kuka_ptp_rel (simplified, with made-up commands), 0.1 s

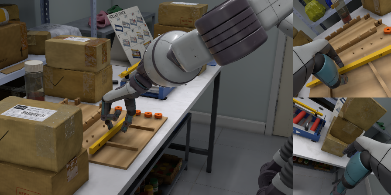R joints -19 22 52 138 44 -81 5, 304 -562 167, 0 0 -100, 94 -34 0, 119, tips 21 -14 152, 30 130 154, 6 130 155. L joints 78 68 -96 119 19 -52 81, 593 309 48, 4 0 -100, -100 -3 -4, 13, tips 21 -34 153, 23 -82 155, 9 -54 93. Torso joints 514. Base. Camera 146 1513 617, 26 -90 -34, -96 -29 3

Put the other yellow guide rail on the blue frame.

L: PTP_REL {A1 -0.13, A2 0.42, A3 0.09, A4 0.67, A5 -0.14, A6 -0.26, A7 0.08}
L: GRIP(12.8)
